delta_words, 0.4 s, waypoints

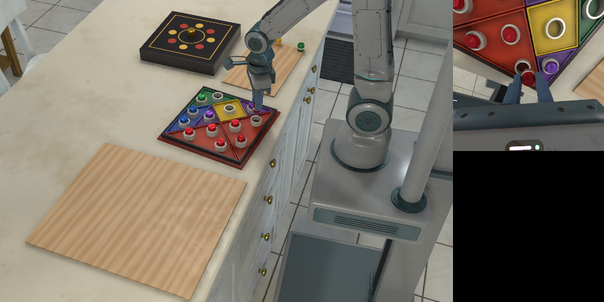R 89 1018 1256, -1 100 1, -17 -1 99, 23. Base. Camera 1096, 0 69 72, 100 0 0

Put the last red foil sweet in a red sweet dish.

R left 1 down 9 near 11 tipaway 0 close 3 B500500500
